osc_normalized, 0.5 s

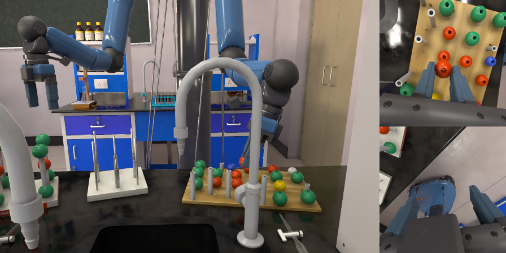R 487 -250 1002, 0 0 -100, -10 -99 0, 94. L 415 385 885, 10 -29 -95, -95 -32 0, 29. Base. Camera 1067 521 1135, -88 -40 -24, -41 91 -1

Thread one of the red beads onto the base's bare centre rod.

[0.000, 0.000, 0.000, 0.000, 0.000, 0.000, -1.00, 0.204, -0.648, 0.297, 0.000, 0.000, 0.000, 0.51, 0.000, 0.000, 0.000]
